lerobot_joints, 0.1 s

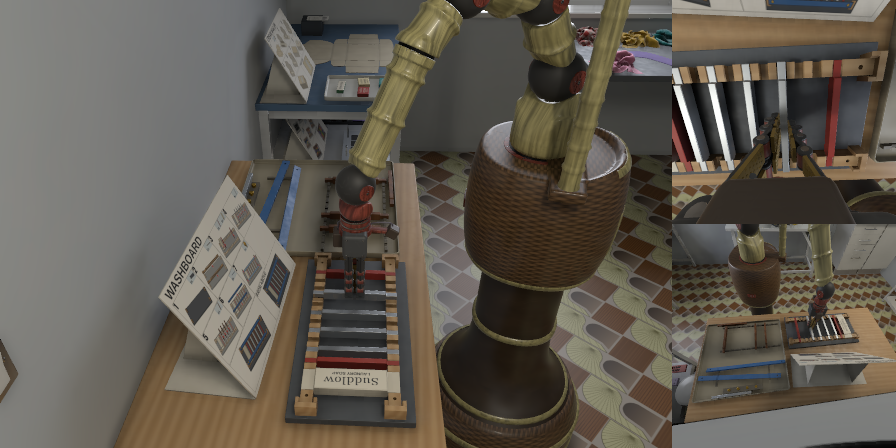R joints -50 30 37 83 0 29 36, 402 442 71, 0 0 -100, 24 -97 0, 11. Torso joints 322. Base. Camera 154 1376 950, 24 -77 -59, -96 -29 -1
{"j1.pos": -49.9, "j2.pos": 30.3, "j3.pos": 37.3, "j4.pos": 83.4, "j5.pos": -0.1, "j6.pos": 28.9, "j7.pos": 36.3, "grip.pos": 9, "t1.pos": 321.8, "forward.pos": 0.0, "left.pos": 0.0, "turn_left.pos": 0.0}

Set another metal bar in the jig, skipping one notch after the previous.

{"j1.pos": -49.9, "j2.pos": 30.9, "j3.pos": 37.6, "j4.pos": 83.1, "j5.pos": -0.1, "j6.pos": 28.2, "j7.pos": 36.3, "grip.pos": 0, "t1.pos": 321.8, "forward.pos": 0.0, "left.pos": 0.0, "turn_left.pos": 0.0}
